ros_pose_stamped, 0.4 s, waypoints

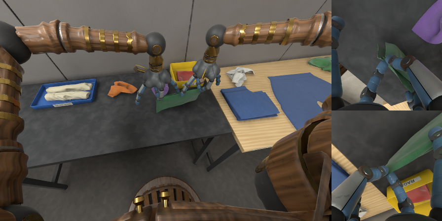R 595 -301 131, 0 0 -100, 98 20 0, 0, tips 0 -8 179, 116 0 177, 1 10 179, -115 0 177. L 579 -55 129, 0 0 -100, 98 20 0, 0, tips 0 9 180, 116 0 177, 0 -10 180, -115 0 177. Base. Head -10 54. Camera 109 -15 650, 58 -10 -81, -17 -99 0
right_pose: {position: {x: 0.5948, y: -0.3007, z: 0.1306}, orientation: {x: -0.632, y: -0.775, z: 0.002, w: 0.000}}
right_gripper: {position: 0.0000}
right_thumb: {thumb_x: 0.0000, thumb_y: -0.0079, thumb_z: 0.1789}
right_index: {index_x: 0.1156, index_y: -0.0002, index_z: 0.1774}
right_middle: {middle_x: 0.0014, middle_y: 0.0101, middle_z: 0.1791}
right_ring: {ring_x: -0.1153, ring_y: -0.0001, ring_z: 0.1766}
left_pose: {position: {x: 0.5789, y: -0.0553, z: 0.1286}, orientation: {x: 0.632, y: 0.775, z: 0.000, w: 0.000}}
left_gripper: {position: 0.0000}
left_thumb: {thumb_x: 0.0000, thumb_y: 0.0095, thumb_z: 0.1799}
left_index: {index_x: 0.1157, index_y: -0.0001, index_z: 0.1767}
left_middle: {middle_x: -0.0001, middle_y: -0.0098, middle_z: 0.1796}
left_ring: {ring_x: -0.1154, ring_y: 0.0001, ring_z: 0.1773}
base: {forward: 0.0000, left: 0.0000, turn_left: 0.000}
head: {pan: -0.172, tilt: 0.942}

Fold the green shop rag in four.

right_pose: {position: {x: 0.6042, y: -0.2999, z: 0.1469}, orientation: {x: -0.632, y: -0.775, z: 0.002, w: 0.001}}
right_thumb: {thumb_x: 0.0000, thumb_y: 0.0050, thumb_z: 0.1709}
right_index: {index_x: 0.1162, index_y: -0.0002, index_z: 0.1770}
right_middle: {middle_x: 0.0001, middle_y: -0.0080, middle_z: 0.1676}
right_ring: {ring_x: -0.1154, ring_y: -0.0001, ring_z: 0.1765}
left_pose: {position: {x: 0.5885, y: -0.0545, z: 0.1454}, orientation: {x: 0.632, y: 0.775, z: 0.001, w: -0.001}}
left_thumb: {thumb_x: 0.0000, thumb_y: -0.0056, thumb_z: 0.1712}
left_index: {index_x: 0.1153, index_y: -0.0001, index_z: 0.1769}
left_middle: {middle_x: -0.0004, middle_y: 0.0105, middle_z: 0.1670}
left_ring: {ring_x: -0.1158, ring_y: 0.0001, ring_z: 0.1769}
base: {forward: 0.0000, left: -0.0001, turn_left: 0.000}
